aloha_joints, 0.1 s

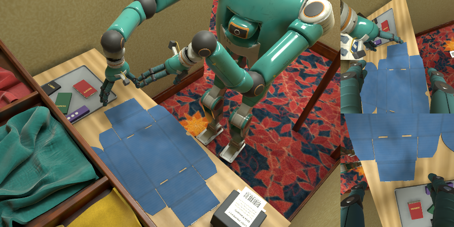R joints 95 37 -46 53 67 -100 44, 652 -174 876, 0 1 -100, 98 -21 0, 126, tips 0 -75 146, 12 74 147, -12 74 147. L joints 79 7 -3 90 39 -110 22, 580 -38 978, 24 -52 -82, -86 28 -42, 126, tips 0 75 145, 12 -74 147, -12 -74 147. Torso joints 418. Base. Camera 1088 451 1669, -48 -41 -77, -67 74 2
[1.387, 0.115, -0.052, 1.564, 0.683, -1.927, 0.376, 1.00, 0.000, 0.075, 0.145, 0.012, -0.074, 0.147, -0.012, -0.074, 0.147, 1.650, 0.638, -0.803, 0.930, 1.177, -1.751, 0.762, 1.00, 0.000, -0.075, 0.146, 0.012, 0.074, 0.147, -0.012, 0.074, 0.147, 0.418, 0.000, 0.000, 0.000]

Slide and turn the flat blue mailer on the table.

[1.361, 0.157, -0.082, 1.573, 0.922, -1.920, 0.448, 1.00, 0.000, 0.075, 0.145, 0.012, -0.074, 0.147, -0.012, -0.074, 0.147, 1.648, 0.636, -0.804, 0.926, 1.176, -1.749, 0.761, 1.00, 0.000, -0.075, 0.146, 0.012, 0.074, 0.147, -0.012, 0.074, 0.147, 0.418, 0.000, 0.000, 0.000]
